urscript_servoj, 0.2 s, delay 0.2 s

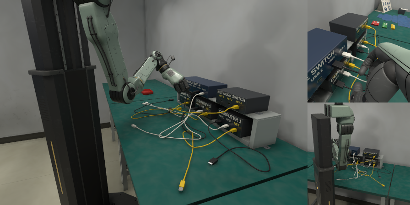R joints -86 12 108 -50 -112 113, 283 456 959, 31 39 -87, 77 -64 -2, 9, tips 22 36 129, 23 76 130, 8 52 90, -13 49 79. Torso joints 689. Base. Camera 571 -521 1211, -43 85 -30, 90 44 -2
servoj([-1.5072, 0.2043, 1.8916, -0.8739, -1.9613, 1.9773])
rq_move(234)
set_thumb([0.022, 0.036, 0.129])
set_index([0.023, 0.076, 0.130])
set_middle([0.008, 0.052, 0.090])
set_ring([-0.013, 0.049, 0.079])
set_torso([0.689])
set_base([0.000, 0.000, 0.0000])

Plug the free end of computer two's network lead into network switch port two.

servoj([-1.6263, 0.3432, 1.5821, -0.8104, -1.9598, 2.2109])
rq_move(233)
set_middle([0.008, 0.053, 0.089])
